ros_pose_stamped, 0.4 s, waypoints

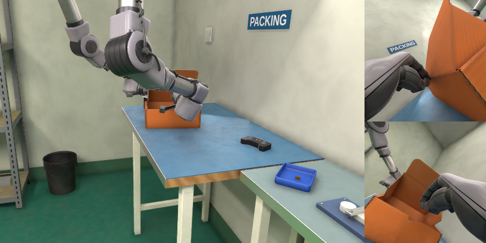R 336 -110 139, 56 64 -52, 35 39 85, 0, tips 15 42 124, 21 53 125, 5 50 125, -12 41 61, -27 39 54. L 465 38 86, 23 -75 -62, -17 59 -79, 0, tips 15 -45 123, 21 -55 126, 5 -51 125, -12 -41 60, -27 -39 54. Base. Camera -531 -857 377, 75 60 -28, 64 -77 4
right_pose: {position: {x: 0.3359, y: -0.1104, z: 0.1387}, orientation: {x: 0.310, y: 0.815, z: 0.459, w: 0.170}}
right_gripper: {position: 0.0000}
right_thumb: {thumb_x: 0.0148, thumb_y: 0.0422, thumb_z: 0.1238}
right_index: {index_x: 0.0209, index_y: 0.0526, index_z: 0.1250}
right_middle: {middle_x: 0.0050, middle_y: 0.0498, middle_z: 0.1247}
right_ring: {ring_x: -0.0115, ring_y: 0.0412, ring_z: 0.0606}
right_little: {little_x: -0.0274, little_y: 0.0388, little_z: 0.0543}
left_pose: {position: {x: 0.4653, y: 0.0382, z: 0.0864}, orientation: {x: -0.127, y: 0.891, z: -0.432, w: 0.065}}
left_gripper: {position: 0.0000}
left_thumb: {thumb_x: 0.0151, thumb_y: -0.0451, thumb_z: 0.1226}
left_index: {index_x: 0.0211, index_y: -0.0548, index_z: 0.1265}
left_middle: {middle_x: 0.0050, middle_y: -0.0510, middle_z: 0.1249}
left_ring: {ring_x: -0.0115, ring_y: -0.0410, ring_z: 0.0600}
left_little: {little_x: -0.0274, little_y: -0.0389, little_z: 0.0544}
base: {forward: 0.0000, left: 0.0000, turn_left: 0.000}

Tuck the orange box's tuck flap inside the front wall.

right_pose: {position: {x: 0.3282, y: -0.1168, z: 0.1887}, orientation: {x: 0.313, y: 0.842, z: 0.415, w: 0.142}}
right_gripper: {position: 0.0159}
right_thumb: {thumb_x: 0.0152, thumb_y: 0.0308, thumb_z: 0.1248}
right_index: {index_x: 0.0220, index_y: 0.0622, index_z: 0.1251}
right_middle: {middle_x: 0.0050, middle_y: 0.0627, middle_z: 0.1255}
right_ring: {ring_x: -0.0115, ring_y: 0.0402, ring_z: 0.0659}
right_little: {little_x: -0.0272, little_y: 0.0379, little_z: 0.0594}
left_pose: {position: {x: 0.4641, y: 0.0374, z: 0.0845}, orientation: {x: -0.128, y: 0.891, z: -0.431, w: 0.066}}
left_thumb: {thumb_x: 0.0150, thumb_y: -0.0462, thumb_z: 0.1222}
left_index: {index_x: 0.0211, index_y: -0.0511, index_z: 0.1253}
left_middle: {middle_x: 0.0050, middle_y: -0.0520, middle_z: 0.1249}
left_ring: {ring_x: -0.0117, ring_y: -0.0413, ring_z: 0.0593}
left_little: {little_x: -0.0277, little_y: -0.0388, little_z: 0.0538}
base: {forward: -0.0002, left: -0.0003, turn_left: 0.000}
